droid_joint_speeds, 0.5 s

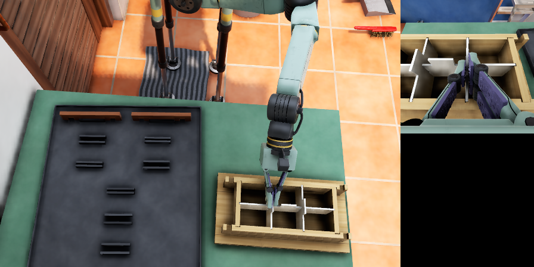R joints -78 105 88 93 94 43 -23, 878 274 109, 78 1 -63, 0 -100 -1, 3. Torso joints 595. Base. Camera 1089 78 1048, -38 -1 -93, -7 100 2

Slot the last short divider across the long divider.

[0.00, 0.00, 0.00, 0.00, 0.00, 0.00, 0.00, 0.88, 0.000, 0.000, 0.000, 0.000]
